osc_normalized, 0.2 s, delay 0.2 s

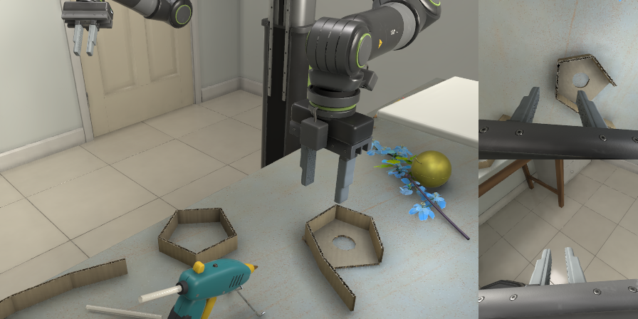R 460 -177 150, 52 48 -71, 69 -73 0, 20. L 466 540 84, 0 0 -100, 7 100 0, 54. Camera 966 861 445, -62 -62 -48, -71 71 0

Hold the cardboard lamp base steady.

[0.000, 0.000, 0.000, 0.000, 0.000, 0.000, 0.64, -0.002, 0.049, -0.141, -0.011, -0.009, 0.021, 0.02]
